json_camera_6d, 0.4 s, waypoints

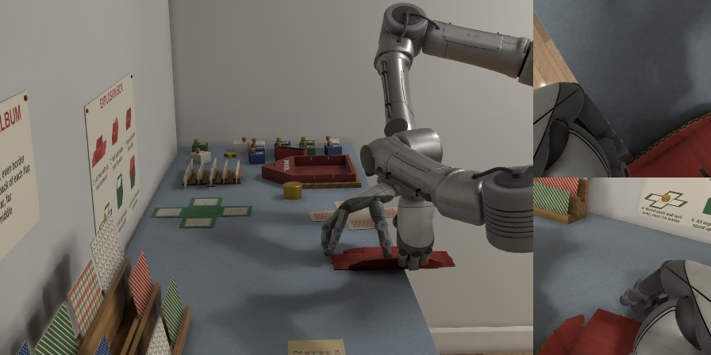R 187 148 1610, -7 98 -17, -100 -7 -3, 104, tips 9 -10 133, 25 110 136, 7 112 135, -11 112 131. L 265 156 1545, 3 56 83, -2 -83 56, 0, tips 22 -48 87, 17 -60 137, 7 -47 80, -11 -43 71. Base. Camera 591, -3 -97 -26
{"right": {"position": [0.187, 0.148, 1.610], "rotation": [0.037, -0.170, -0.985, -0.997, -0.072, -0.025], "gripper": 0.104, "thumb": [0.009, -0.010, 0.133], "index": [0.025, 0.110, 0.136], "middle": [0.007, 0.112, 0.135], "ring": [-0.011, 0.112, 0.131]}, "left": {"position": [0.265, 0.156, 1.545], "rotation": [-0.999, 0.036, 0.010, -0.025, -0.828, 0.560], "gripper": 0.000, "thumb": [0.022, -0.048, 0.087], "index": [0.017, -0.060, 0.137], "middle": [0.007, -0.047, 0.080], "ring": [-0.011, -0.043, 0.071]}, "base": [0.000, 0.000, 0.000]}

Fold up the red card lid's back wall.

{"right": {"position": [0.187, 0.155, 1.612], "rotation": [0.044, -0.171, -0.984, -0.995, -0.100, -0.028], "gripper": 0.104, "thumb": [0.009, -0.009, 0.134], "index": [0.025, 0.112, 0.136], "middle": [0.006, 0.112, 0.135], "ring": [-0.011, 0.112, 0.131]}, "left": {"position": [0.245, 0.151, 1.565], "rotation": [-0.999, 0.033, 0.008, -0.023, -0.829, 0.558], "gripper": 0.000, "thumb": [0.023, -0.048, 0.087], "index": [0.020, -0.046, 0.132], "middle": [0.007, -0.047, 0.080], "ring": [-0.011, -0.043, 0.071]}, "base": [0.000, 0.000, 0.000]}
